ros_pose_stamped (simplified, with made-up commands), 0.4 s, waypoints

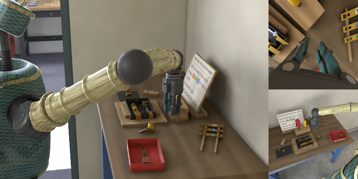R 669 -310 91, 0 1 -100, 9 -100 -1, 31. Base. Camera -382 -1690 852, 49 79 -36, 85 -53 0
pose: {position: {x: 0.6694, y: -0.3104, z: 0.0914}, orientation: {x: -0.999, y: -0.044, z: -0.001, w: 0.003}}
gripper: {position: 0.0308}
base: {forward: 0.0000, left: 0.0000, turn_left: 0.000}

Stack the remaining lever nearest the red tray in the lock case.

pose: {position: {x: 0.7081, y: -0.3873, z: 0.0919}, orientation: {x: -0.987, y: 0.161, z: -0.002, w: 0.000}}
base: {forward: 0.0003, left: 0.0000, turn_left: 0.000}
